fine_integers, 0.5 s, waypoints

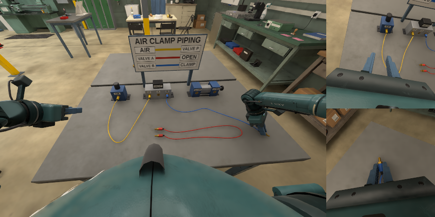R 357 -541 877, -48 -47 -74, -70 72 0, 13. L 409 321 1058, 69 -14 -71, -19 -98 1, 32. Base. Head -4 48. Camera 108 -5 1374, 67 -5 -74, -7 -100 0
35741,-54123,87686,9171,-22552,3564,1314,40854,32077,105752,28214,-2582,11611,3172,0,0,0,-705,8392

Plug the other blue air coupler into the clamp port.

35876,-53936,90081,9373,-22477,3642,0,40871,32090,105756,28214,-2583,11612,3172,-4,0,0,-686,8367
